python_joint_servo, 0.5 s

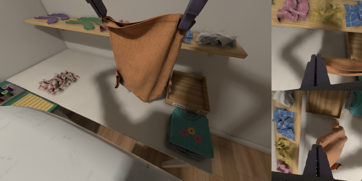R joints 132 15 -81 92 -77 91 -11, 437 30 1224, 52 18 -84, -85 -1 -53, 3. L joints 143 58 -90 110 -76 102 -112, 428 273 1231, 57 2 -82, 21 -97 13, 2. Torso joints 315. Base. Head 24 49. Camera 141 31 1281, 60 26 -76, 41 -91 0
right.servo_j([2.311, 0.254, -1.409, 1.603, -1.349, 1.597, -0.200])
right.gripper.move(0.003)
left.servo_j([2.487, 1.011, -1.565, 1.918, -1.332, 1.778, -1.960])
left.gripper.move(0.002)
torso.move(0.315)
base.move(0.000, 0.000, 0.000)
head.move(0.418, 0.860)

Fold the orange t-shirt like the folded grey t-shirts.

right.servo_j([2.328, 0.241, -1.410, 1.592, -1.354, 1.613, -0.208])
right.gripper.move(0.001)
left.servo_j([2.481, 1.015, -1.560, 1.926, -1.336, 1.778, -2.014])
left.gripper.move(0.000)
